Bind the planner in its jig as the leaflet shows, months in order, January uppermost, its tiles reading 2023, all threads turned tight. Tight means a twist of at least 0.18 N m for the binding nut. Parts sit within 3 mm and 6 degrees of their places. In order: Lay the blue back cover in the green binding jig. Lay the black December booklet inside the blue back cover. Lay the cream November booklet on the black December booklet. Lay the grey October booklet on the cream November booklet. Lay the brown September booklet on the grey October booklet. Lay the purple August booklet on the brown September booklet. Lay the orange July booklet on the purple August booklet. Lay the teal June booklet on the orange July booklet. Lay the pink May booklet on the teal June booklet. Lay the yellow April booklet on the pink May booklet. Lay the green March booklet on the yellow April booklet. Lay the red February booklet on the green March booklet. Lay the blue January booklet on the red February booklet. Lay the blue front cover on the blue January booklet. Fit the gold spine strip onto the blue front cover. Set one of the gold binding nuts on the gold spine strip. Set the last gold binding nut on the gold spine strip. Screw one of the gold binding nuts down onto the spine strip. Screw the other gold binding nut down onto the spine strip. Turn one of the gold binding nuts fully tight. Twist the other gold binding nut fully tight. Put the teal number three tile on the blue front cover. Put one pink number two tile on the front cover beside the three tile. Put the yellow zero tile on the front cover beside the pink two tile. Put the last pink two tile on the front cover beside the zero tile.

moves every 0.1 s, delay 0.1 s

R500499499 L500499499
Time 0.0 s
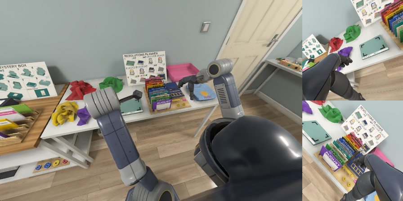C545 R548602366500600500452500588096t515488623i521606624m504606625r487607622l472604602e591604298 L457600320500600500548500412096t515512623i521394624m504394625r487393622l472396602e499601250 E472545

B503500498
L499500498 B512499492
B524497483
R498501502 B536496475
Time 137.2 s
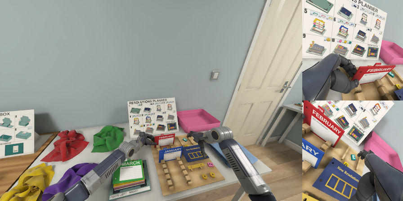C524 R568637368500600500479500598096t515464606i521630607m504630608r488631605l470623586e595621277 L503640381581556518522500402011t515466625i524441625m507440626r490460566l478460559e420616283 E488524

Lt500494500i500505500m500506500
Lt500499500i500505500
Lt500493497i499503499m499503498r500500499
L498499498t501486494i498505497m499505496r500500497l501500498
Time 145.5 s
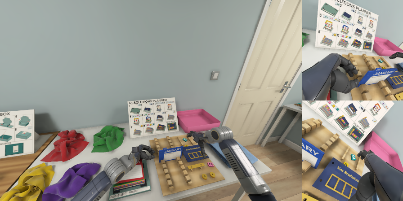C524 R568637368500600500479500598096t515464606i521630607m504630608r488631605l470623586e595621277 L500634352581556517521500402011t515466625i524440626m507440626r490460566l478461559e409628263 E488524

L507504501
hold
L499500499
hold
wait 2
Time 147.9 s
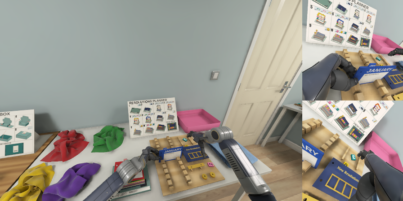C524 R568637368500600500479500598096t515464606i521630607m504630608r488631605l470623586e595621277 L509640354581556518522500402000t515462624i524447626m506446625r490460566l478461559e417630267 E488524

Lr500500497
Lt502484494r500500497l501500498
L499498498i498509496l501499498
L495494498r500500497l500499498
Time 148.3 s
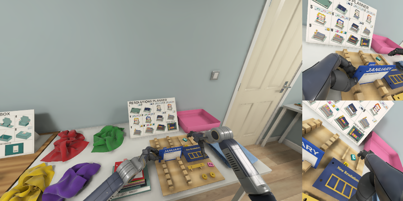C524 R568637368500600500479500598096t515464606i521630607m504630608r488631605l470623586e595621277 L509640354581556518522500402000t515460624i524447626m507446625r490460562l479460556e417630267 E488524

L490490497
L483485495r500499497l500500498
L476480494e480493496
L467478492r500499498l500499498e474491492
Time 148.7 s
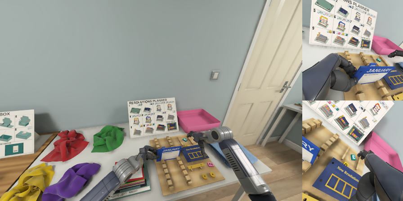C524 R568637368500600500479500598096t515464606i521630607m504630608r488631605l470623586e595621277 L505636353581556518522500402000t515461624i524447625m507446625r490460559l479460554e414629265 E488524

L460479490e472491486
L457480489e470490482
L455481489r500499499l500499499e470488481
L456482489497501499500e472486483
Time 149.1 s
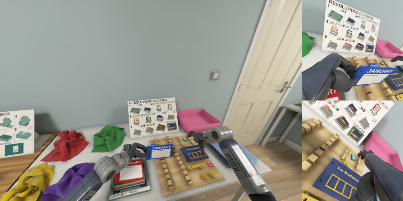C524 R568637368500600500479500598096t515464606i521630607m504630608r488631605l470623586e595621277 L489627349581556518522500402000t515461624i524447625m507446625r490459557l478459552e402625259 E488524

L460485490494500499500e475484487
L469490491488500498500r499499499
L477495491481500497500
L481497491477499496500
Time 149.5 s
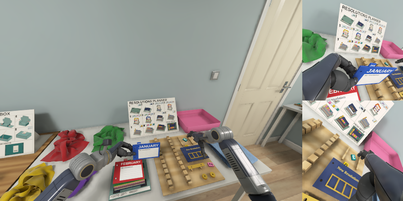C524 R568637368500600500479500598096t515464606i521630607m504630608r488631605l470623586e595621277 L472621345582556513522490403000t515461624i524447625m507446625r490458556l478458551e392619254 E488524

L484499490476499496500
L485500490475499496500e491479513
L485500491474499496500
L485500491475499496500
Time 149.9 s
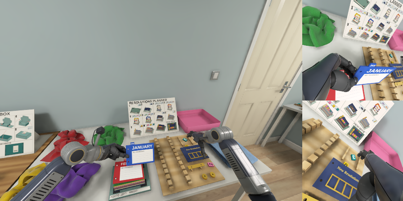C524 R568637368500600500479500598096t515464606i521630607m504630608r488631605l470623586e595621277 L464620340585552494522454414000t515461624i524447625m507446625r490458556l478458551e387611258 E488524

L486500491475499496500
L485500491475499496500
L485501490475500496500e499485512
L485501490475500496500
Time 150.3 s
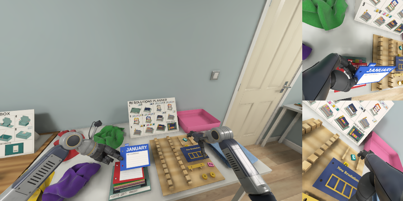C524 R568637368500600500479500598096t515464606i521630607m504630608r488631605l470623586e595621277 L458620336589541478520424438000t515461624i524447625m507446625r490458556l478458551e386604263 E488524

L486502490475499496500
L488508492476499497500
L491514494478499497500
L495521496480499497500
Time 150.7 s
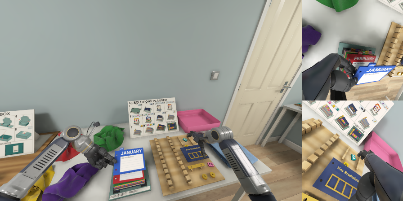C524 R568637368500600500479500598096t515464606i521630607m504630608r488631605l470623586e595621277 L452621332591524466515405472000t515461624i524447625m507446625r490458556l478458551e387601267 E488524

L498525497483500497500
L500520498488500498500
L500514499493500499500
L500507499497500500500
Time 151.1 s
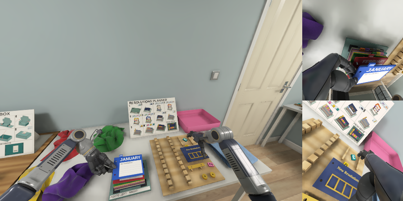C524 R568637368500600500479500598096t515464606i521630607m504630608r488631605l470623586e595621277 L451630330592511463511401498000t515461624i524447625m507446625r490458556l478458551e391603271 E488524

hold
hold
L500501499499500502500
L499503498497500504500e500493505
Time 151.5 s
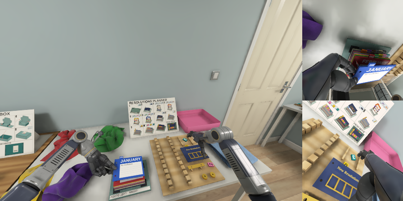C524 R568637368500600500479500598096t515464606i521630607m504630608r488631605l470623586e595621277 L451632331592510462511401500000t515461624i524447625m507446625r490458556l478458551e392603272 E488524

L499503498497501503500
L500502499499501502500
L501503499499500502500
L500503499499500502500
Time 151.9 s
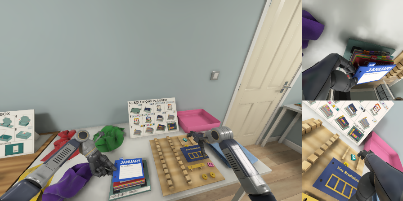C524 R568637368500600500479500598096t515464606i521630607m504630608r488631605l470623586e595621277 L451634330591513461515401504000t515461624i524447625m507446625r490458556l478458551e392601274 E488524

L499503499499500505500
L499501499499500507500t503483494r500499500
L500500499499500507500
L500500499499500505500
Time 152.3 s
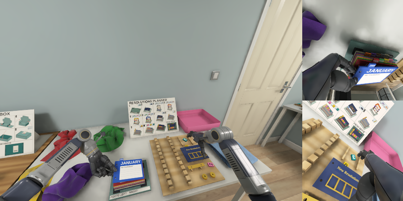C524 R568637368500600500479500598096t515464606i521630607m504630608r488631605l470623586e595621277 L451635330590518461522403506000t515461624i524447625m507446625r490458556l478458551e392600275 E488524

L500500498500500503500
L500500498500500501500
hold
hold
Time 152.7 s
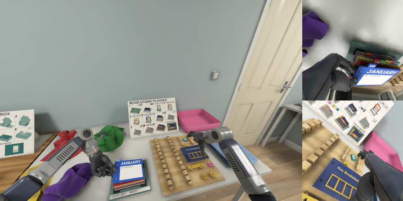C524 R568637368500600500479500598096t515464606i521630607m504630608r488631605l470623586e595621277 L451636330589523461527404507000t515460624i524447625m507445625r490457556l478458551e392599275 E488524

L500499500t502492497i499504499m499504498
L498499501t501500500i500499500m500501500
L494498502t500502500i500499500m500499500
L488498504t500503500i500497500m500497500
L480497505
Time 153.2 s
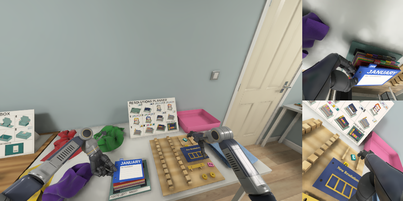C524 R568637368500600500479500598096t515464606i521630607m504630608r488631605l470623586e595621277 L449635331589522461527404507003t515462624i525445625m507444626r490457556l478458551e393598276 E488524

L474495504t500499500i500500499m500500499
L470491500t500502500i500497500m500496500
L471489497i500496500m500497500r500501502l500500503e492489497
L477490495t500503500r500502506l501502505e493491497
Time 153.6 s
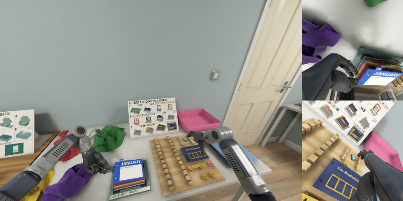C524 R568637368500600500479500598096t515464606i521630607m504630608r488631605l470623586e595621277 L439633333589522461527404507005t515463624i524444625m507443625r490457556l478458551e391596276 E488524

L485493496i499498500r500501504l501503506e496494498
L493496497m499500500r500502506l500502503
Lt500501500r500501505l500500502
Ll500500502
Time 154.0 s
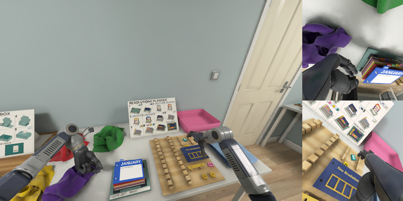C524 R568637368500600500479500598096t515464606i521630607m504630608r488631605l470623586e595621277 L432630332589522461527404507011t515466624i524440625m507440626r490459561l478460557e389593275 E488524

hold
Lr500500501
Ll501500501
hold
hold
Ll500501501
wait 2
L515499496501499498500m500501499e497499497
